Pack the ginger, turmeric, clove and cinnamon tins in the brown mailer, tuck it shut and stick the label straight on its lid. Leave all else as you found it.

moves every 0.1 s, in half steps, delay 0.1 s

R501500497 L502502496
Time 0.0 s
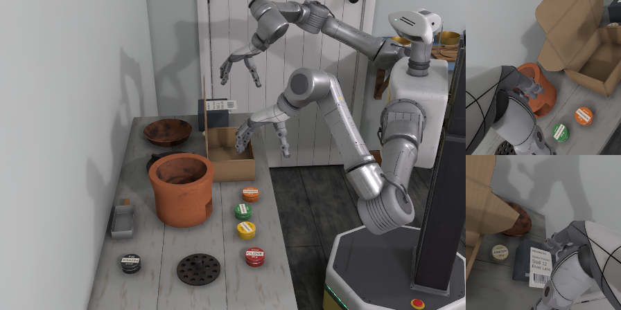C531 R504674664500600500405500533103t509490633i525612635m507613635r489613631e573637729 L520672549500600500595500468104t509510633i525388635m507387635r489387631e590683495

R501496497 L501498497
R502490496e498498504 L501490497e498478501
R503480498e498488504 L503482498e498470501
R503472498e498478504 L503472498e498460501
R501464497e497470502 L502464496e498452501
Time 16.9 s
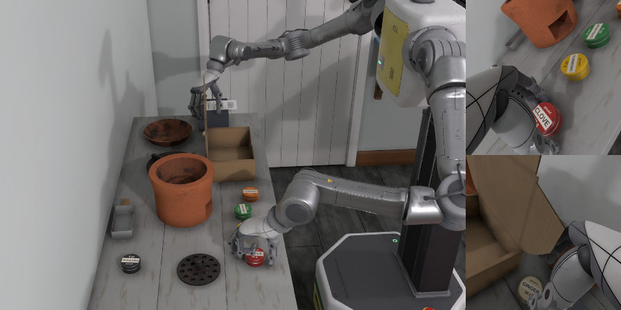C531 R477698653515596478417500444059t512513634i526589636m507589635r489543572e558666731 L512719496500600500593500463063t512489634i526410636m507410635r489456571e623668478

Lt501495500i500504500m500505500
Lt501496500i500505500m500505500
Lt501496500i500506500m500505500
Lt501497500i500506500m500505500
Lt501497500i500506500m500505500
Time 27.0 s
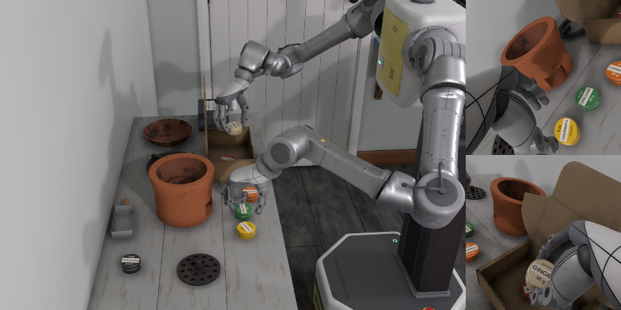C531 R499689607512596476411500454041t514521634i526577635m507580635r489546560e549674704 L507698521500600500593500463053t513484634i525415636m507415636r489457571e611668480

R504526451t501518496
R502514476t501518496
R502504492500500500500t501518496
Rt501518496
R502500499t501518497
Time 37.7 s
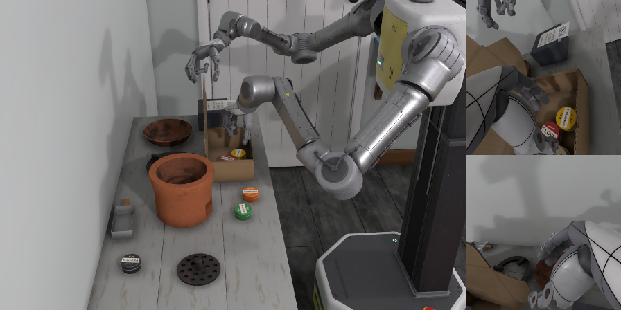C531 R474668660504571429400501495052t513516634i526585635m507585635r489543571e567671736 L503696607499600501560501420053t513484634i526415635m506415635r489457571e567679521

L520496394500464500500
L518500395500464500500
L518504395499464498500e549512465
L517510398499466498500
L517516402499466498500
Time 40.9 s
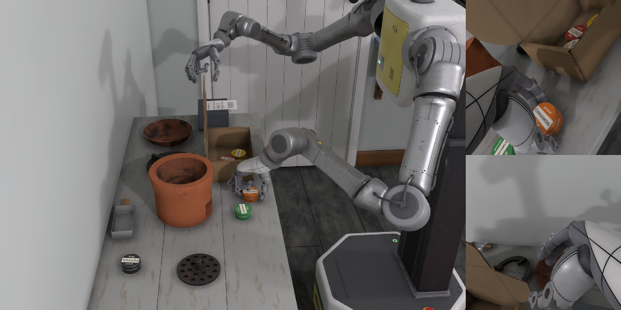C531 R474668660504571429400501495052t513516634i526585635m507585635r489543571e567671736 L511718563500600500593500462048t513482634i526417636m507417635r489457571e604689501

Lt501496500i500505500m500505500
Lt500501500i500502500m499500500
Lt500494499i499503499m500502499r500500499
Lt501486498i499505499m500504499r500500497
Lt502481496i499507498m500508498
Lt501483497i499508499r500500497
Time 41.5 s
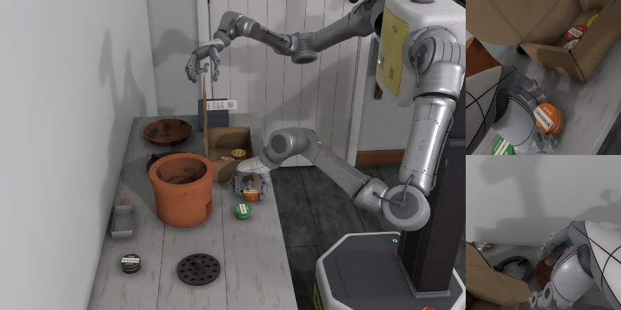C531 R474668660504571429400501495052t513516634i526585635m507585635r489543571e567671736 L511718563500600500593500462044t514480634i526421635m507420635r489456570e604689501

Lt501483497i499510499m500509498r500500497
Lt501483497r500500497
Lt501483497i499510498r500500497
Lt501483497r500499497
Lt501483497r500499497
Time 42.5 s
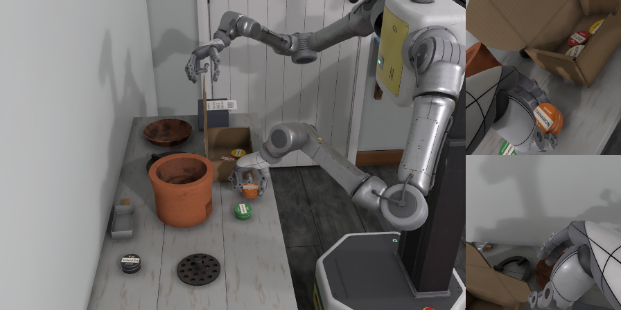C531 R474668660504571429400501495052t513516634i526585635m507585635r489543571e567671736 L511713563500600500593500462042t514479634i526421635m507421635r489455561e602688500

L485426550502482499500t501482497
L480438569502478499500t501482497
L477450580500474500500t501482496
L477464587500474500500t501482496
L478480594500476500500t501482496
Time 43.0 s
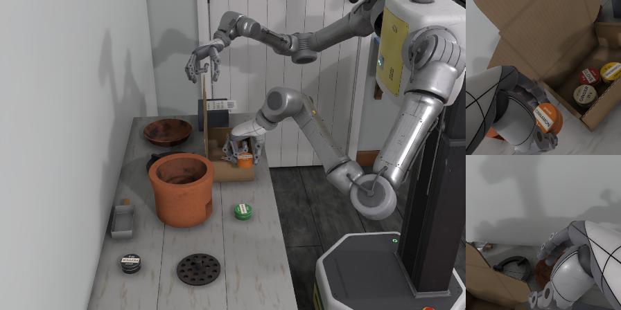C531 R474668660504571429400501495052t513516634i526585635m507585635r489543571e567671736 L506695578500600501598500479042t514479634i526421635m507421635r489454560e584688512

L479492595500476500500t501482496
L481500594498476501500t501482497
L479506595498478501500t501482497
L479508595500478500500t501482497e448484606
L478508594500480500500t501482496e440464583
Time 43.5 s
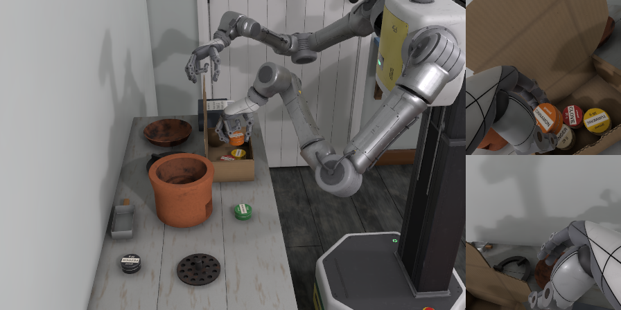C531 R474668660504571429400501495052t513516634i526585635m507585635r489543571e567671736 L500693604500600500600500501042t514479634i526421635m507421635r489454560e568689539

L478510589501480502500t501482496e430444563
L479508572501482502500t501482496e436440553
L484506553500488500500t501482496e450448545
L491504533502494499500t501482496e467464535
L498502513503496501500t501482497e484482523
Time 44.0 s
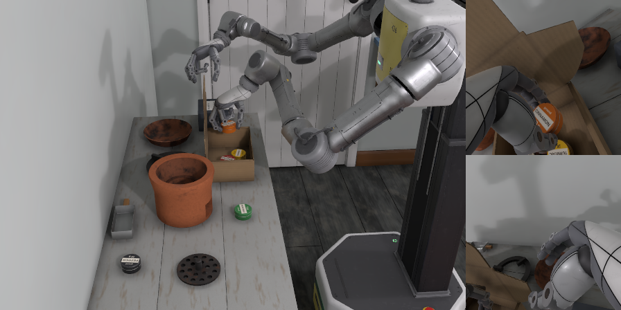C531 R474668660504571429400501495052t513516634i526585635m507585635r489543571e567671736 L493695626500600499598500519042t514479634i526421635m507421635r489454560e553676553

Lt501482497
Lt501482497
Lt501482496
L502510496500502500500t501482496e493492511
L502528496t501482496e491486501
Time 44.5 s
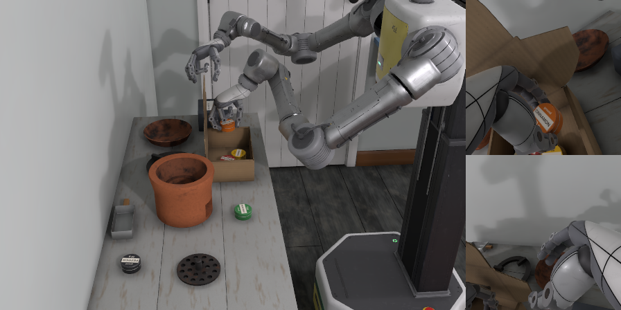C531 R474667660504571429400501495052t513516634i526585635m507585635r489543571e567671736 L493695627500600500598500520042t514479634i526421635m507421635r489454560e553675553

L504550495t501482496e496492498
L502570496t501482496e507510505
R502502496 L502574496t501482497e513520511
L503562498t501482497e512516516
L502548499t501482497e507512517
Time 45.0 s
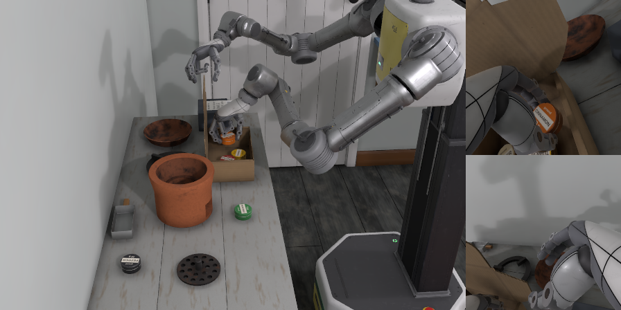C531 R474668660504571429400501495052t513516634i526585635m507585635r489543571e567671736 L493709627500600500598500519042t514479634i526421635m507421635r489454560e555677550

L502540499t501482496i499508498
L503528498t501482496
Lt501482496
Lt501482497
Lt501483497i499509499
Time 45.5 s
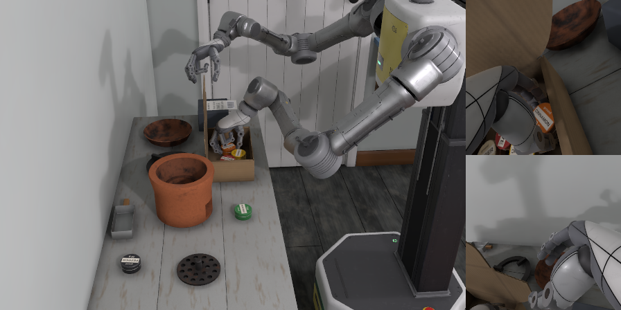C531 R474668660504571429400501495052t513516634i526585635m507585635r489543571e567671736 L493718627500600500598500519042t514479634i526421635m507421635r489454560e557680550

Lt501483497
Rt499497500i500503500m500504500 Lt500491499i500504500m500504499
Rt499495500i500505500m500506500 Lt500499500i500500499m500500501
Lt500501500i500499500m500499500
hold
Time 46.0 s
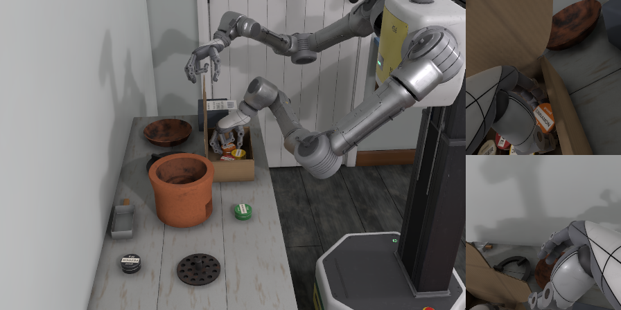C531 R474668660504571429400501495059t512513634i526589635m507589635r489543571e567671736 L493717627500600500598500519044t514480634i526420635m507420636r489454560e557680550

Li500499500m500499499
Lt500501500i500499500m500499500
Lt499504500i500496500m500495500
Lm500496500
Lr500501503
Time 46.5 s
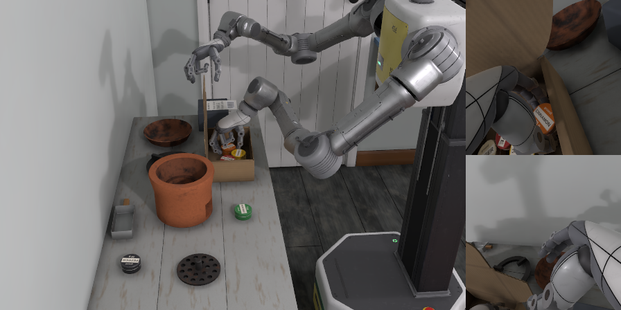C531 R474668660504571429400501495062t512512634i526590635m507591635r489543571e567671736 L493717627500600500598500519048t513482634i526418635m507418636r489454560e557680550

Lt500500499i499499500r500501506
Lt500499500r500501506
Lr500501506
R503496489504500502500 L501490497r500501505
R504488475511500503500 L501470497r500501504
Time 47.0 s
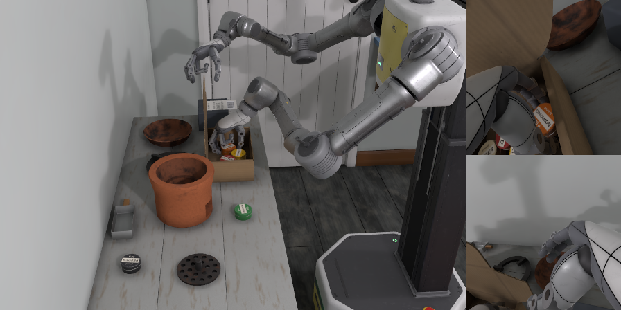C531 R474668660504571430400500495062t512512634i526590635m507591635r489543571e566671735 L493717627500600500598500519053t513484634i525415636m507415635r489456567e557680550

R506478455520502507500 L501442497r500501503
R508468438528504512500 L502416499e469464522
R510464425533506513500 L505414493500506500500
R510462421535506512500 L509434483501518502500
R509460419535504512500 L513460474501528502500
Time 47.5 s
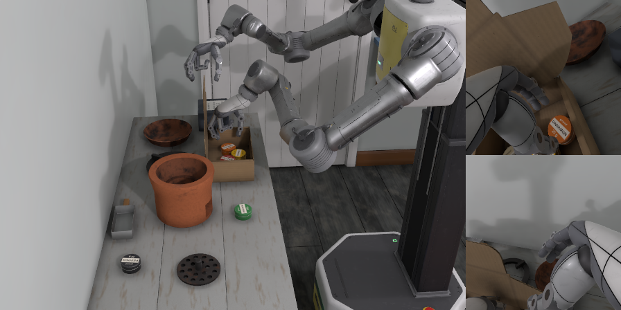C531 R475662649496583444400494497062t512512634i526590635m507591635r489543571e557667729 L493701627500600500598500518053t513484634i525415636m507415635r489457571e553675549

R510460418536504514500 L513482467501534502500
R510460418538506513500 L514494464503536501500
R509462419538506513500 L514498464504538502500
R510464421535504512500 L512498465504538502500e507482445
R511466422533504513500 L511498463504538502500
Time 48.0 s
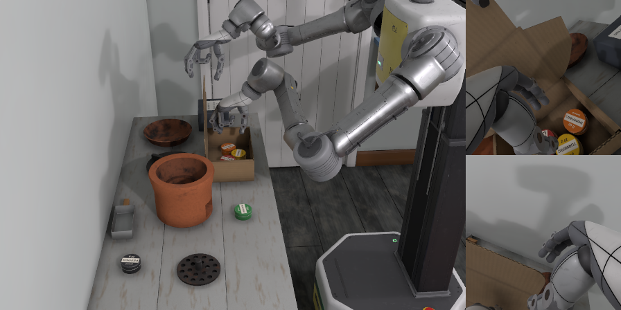C531 R476652629484595475402483499062t512512634i526590635m507591635r489543571e539654709 L496695619498600502599503487053t513484634i525415636m507415635r489457571e555672533

R508468433529504511500 L509498464502538503500
R507476448523504508500 L507498464502538503500
R504486467515502505500 L508498465503538501500
R503496485 L508498465503538501500
L505498465504538502500
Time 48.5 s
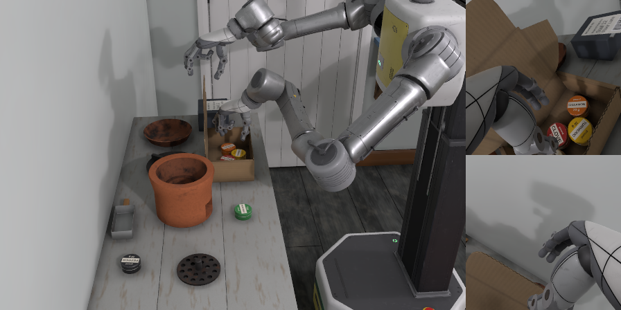C531 R477645615475597499403475497062t512512634i526590635m507591635r489543571e530642691 L498694610496600504588505453053t513484634i525415636m507415635r489457571e560667515

L505498465504536502500
L507500464503536501500
L506500462503538501500
L504500463504538502500
L505500465504538502500
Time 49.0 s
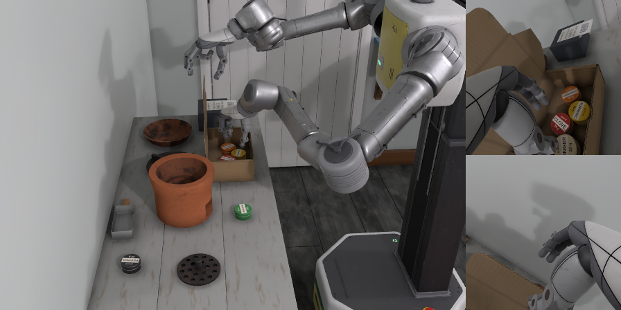C531 R477644614475597499403475497062t512512634i526590635m507591635r489543571e530642690 L500694600496600508564508423053t513484634i525415636m507414635r489457571e565655499

L505500465504538502500
L505502465503538501500
L505504465501538502500
L503506466501538502500
L503506466501536502500
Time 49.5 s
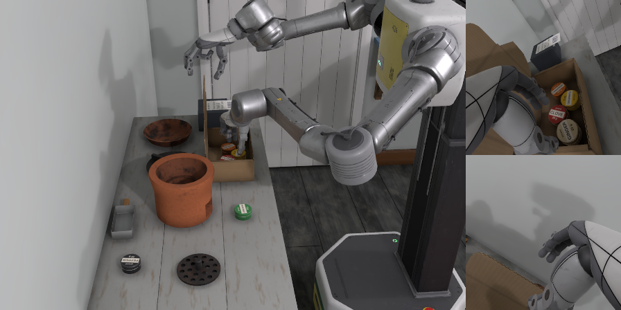C531 R477644614475597499403475497062t512512634i526590635m507591635r489543571e530642690 L501694592497599511533512406053t513484634i525415636m507414635r489457571e566645493

L504506467503536501500
L505508472503532501500
L503506477503526501500
L503504485501516502500
L503502494
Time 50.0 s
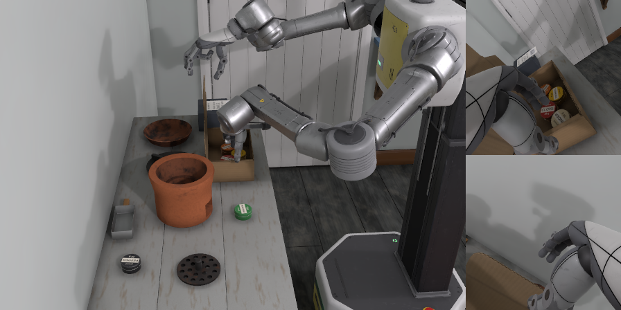C531 R477644614475597499403475497062t512512634i526590635m507591635r489543571e530642690 L501695585499599514507514401053t513484634i525415636m507415635r489457571e565643493

hold
hold
hold
R502514499t501505500i500496500m500497500e505506525 L501514497t501496500i500504500m500504500
R502530499t501508500i500493500m500493500 L502526499t501493500i500507500m500507500
R500540500t502511500i500490500m500490500 L502536499t502490500i500510500m500510500
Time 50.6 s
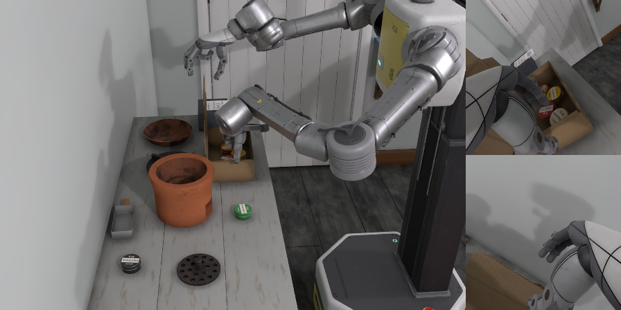C531 R477645614475597499403475497061t512512634i526589635m507591635r489543571e530642691 L501696585499599514504514401052t513483634i525416636m507415635r489457571e565644493

R501544497t502511500i500489500m500489500 L502538499t501495500i500505500m500505500
R501542497t502510500i500489500m500489500 L502536499t501496500i500505500m500505500e489514518
R501534497t500499500i499499500m500499500 L502530499t501496500i500503500m500504500e488510516
R502520499t500505499i499497499m500497499r500500499 L502518499t500496499i500503499m500503499
Rt500499500i500498500m500498500r500500501 Lt500499500i500501500m500501500
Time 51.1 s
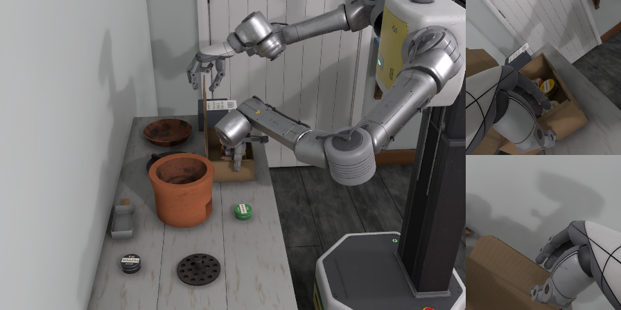C531 R476656615475597499403475497033t515526634i526575635m507576635r489543571e532648693 L501705585499599514504514401032t515474634i525426636m507425635r489457571e566648494

Rt501503500i500496500m500495500r500500501 Lt500499500i500501500m500501500
Rt500503501i500497501m500496501r500500501 L503502498t500494499i500503500m500503500r500500499
Rt500505499i500499499m500498499r500500499 Lt500499500i501500500m500501500r500499500
Rt500499500i500499500m500499500r500500499 Li500499500r500500501
Rt500501500i500496500m500496500 Lt500500501i500502500m500502500r500500501
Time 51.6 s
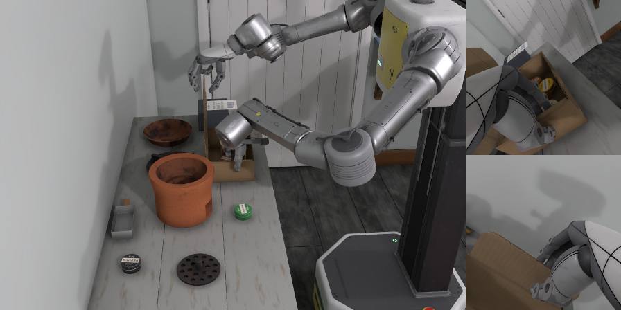C531 R477657615475597499403475497026t515529634i525572635m507572635r489543572e532649693 L501706585499599514504514401024t515468634i526429635m507429635r489457571e566648494

Rt500502501i500497501 Lt501497500i500505500m500505500
Ri500495500m500495500 Lt501496500
Rt501505500i500495500m500495500 Lt501495500i500505500m500505500
Rt501505500i500494500m500495500 Li500505500m500505500
Rt501505500i500495500m500495500 Lt501496500i500505500m500505500
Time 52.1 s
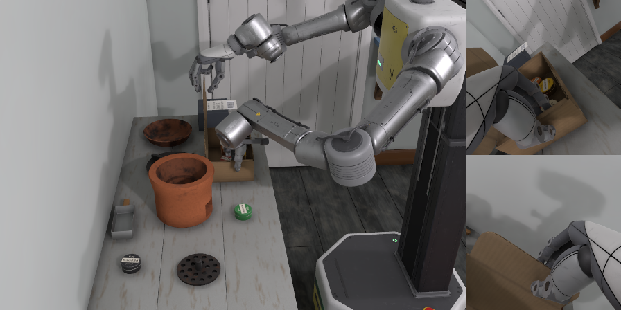C531 R477656615475597499403475497018t515532635i525567636m507567635r489543571e532649693 L501706585499599514504514401017t516466634i526433635m507433635r489457572e566648494

Rt501505500i500494500m500495500 Lt501496500i500505500m500505500
Rt501505500i500494500m500495500 Lt501496500i500505500m500505500
Rt501505500i500494500m500495500 Lt501496500i500505500m500502500
Rt501505500i500495500m500495500 Lt500496499i499502499m500502499r500500499
Rt501505500m500496500 Lt501490496i498504497m499504497r500500497
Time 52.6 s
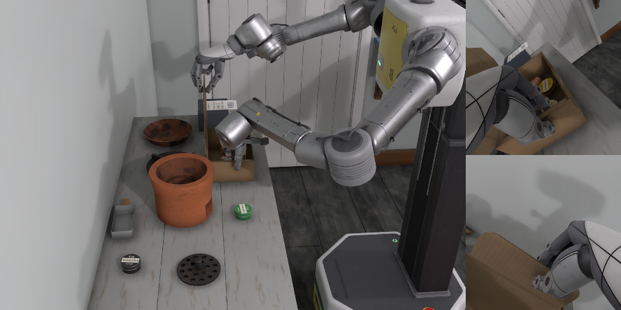C531 R477656615475597499403475497002t517540634i526558636m507559636r489543571e532649693 L501706585499599514504514401007t516462635i526439636m507439636r489457572e566648494

Rt500505498i499496498m499498498 Lt502484494i498507497m499507496
Rt501511496i498493497m499495497r500501497 Lt501484494i498508497m499508496r500500497
Rt502517493i497491496m499493496r500500497 Lt501485494r500500497
Rt502517493r500500497 Lt501485495i498508497r500500497
Rt501517493i498491496m499492496r500500497 Lt501485495r500500497
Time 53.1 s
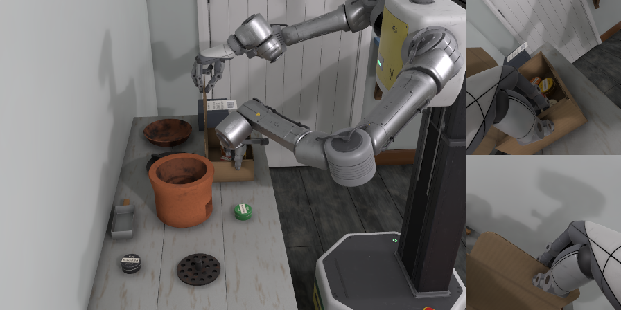C531 R476657615475597499403475497000t517542634i525556636m507557635r489544569e532649693 L501706585499599514504514401005t517460634i525439635m507439635r489456568e566648494

Rt501516494i498490496r500500497 Lt501485495i499508497r500500497
Rt501516494r500500497 Lt501485495r500499497
R502500496500498504500t501516494r500501497 Lt501485495r500499497
R503500498501498509500t501516494r500501497 Lt501485495r500499497
R506502499501500518500t501517494r500501497 Lt500485495r500499498
